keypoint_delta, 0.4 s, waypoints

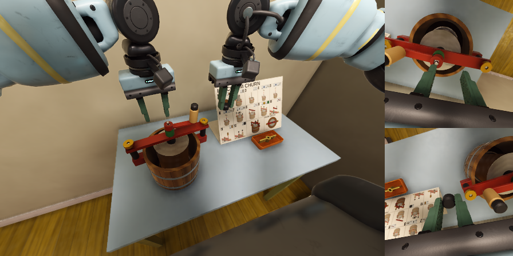R 101 223 326, 0 100 0, -95 0 -30, 22. L -100 227 282, -1 100 1, -92 0 -39, 44. Base. Head -18 45. Camera 549, 0 71 71, 100 0 0

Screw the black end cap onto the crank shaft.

R390491456480500493521500506 L385493436500499499500499499 B500500500
